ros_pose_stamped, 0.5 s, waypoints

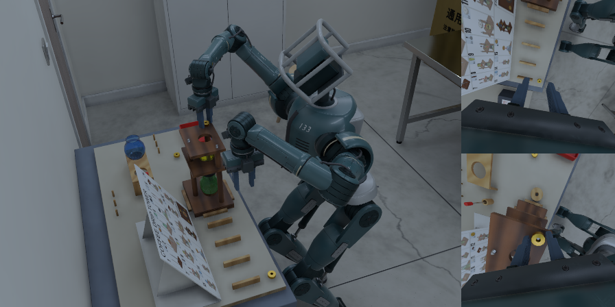R 419 -129 308, 0 0 -100, -84 -54 0, 32. L 401 240 314, 0 1 -100, -100 -2 0, 36. Base. Camera 717 1250 1252, -21 -76 -61, -95 30 -5
right_pose: {position: {x: 0.4192, y: -0.1287, z: 0.3075}, orientation: {x: -0.878, y: 0.479, z: 0.000, w: 0.001}}
right_gripper: {position: 0.0316}
left_pose: {position: {x: 0.4006, y: 0.2399, z: 0.3140}, orientation: {x: -0.713, y: 0.702, z: 0.003, w: 0.006}}
left_gripper: {position: 0.0357}
base: {forward: 0.0000, left: 0.0000, turn_left: 0.000}

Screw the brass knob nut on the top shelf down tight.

right_pose: {position: {x: 0.4194, y: -0.1288, z: 0.3077}, orientation: {x: -1.000, y: -0.023, z: 0.001, w: 0.001}}
left_pose: {position: {x: 0.4006, y: 0.2400, z: 0.3138}, orientation: {x: -0.713, y: 0.701, z: 0.003, w: 0.006}}
base: {forward: 0.0000, left: 0.0001, turn_left: 0.000}
